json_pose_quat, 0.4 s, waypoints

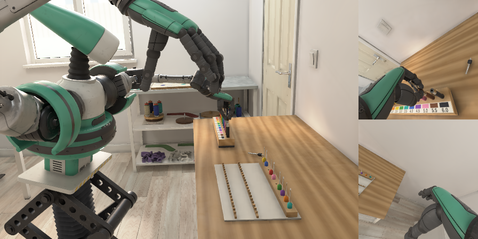R 480 -389 435, 0 0 -100, 100 0 0, 96, tips 15 -12 123, 21 106 124, 4 106 125, -13 107 122, -28 104 102. L 468 489 128, 8 13 -99, -84 -52 -14, 2, tips 16 -40 123, 23 -56 125, 5 -58 125, -10 -43 55, -22 -42 51. Base. Camera 603 -880 522, -24 93 -28, 97 24 -5
{"right": {"position": [0.480, -0.389, 0.435], "rotation": [0.001, 0.707, 0.708, 0.002], "gripper": 0.096, "thumb": [0.015, -0.012, 0.123], "index": [0.021, 0.106, 0.124], "middle": [0.004, 0.106, 0.125], "ring": [-0.013, 0.107, 0.122], "little": [-0.028, 0.104, 0.102]}, "left": {"position": [0.468, 0.489, 0.128], "rotation": [0.076, -0.872, 0.483, -0.003], "gripper": 0.002, "thumb": [0.016, -0.040, 0.123], "index": [0.023, -0.056, 0.125], "middle": [0.005, -0.058, 0.125], "ring": [-0.010, -0.043, 0.055], "little": [-0.022, -0.042, 0.051]}, "base": [0.000, 0.000, 0.000]}

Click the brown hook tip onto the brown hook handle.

{"right": {"position": [0.482, -0.387, 0.434], "rotation": [0.000, 0.707, 0.708, 0.000]}, "left": {"position": [0.466, 0.494, 0.113], "rotation": [-0.012, -0.874, 0.484, -0.035], "gripper": 0.000, "thumb": [0.017, -0.055, 0.118], "index": [0.022, -0.049, 0.123], "middle": [0.005, -0.049, 0.122], "ring": [-0.010, -0.044, 0.055], "little": [-0.021, -0.042, 0.051]}}
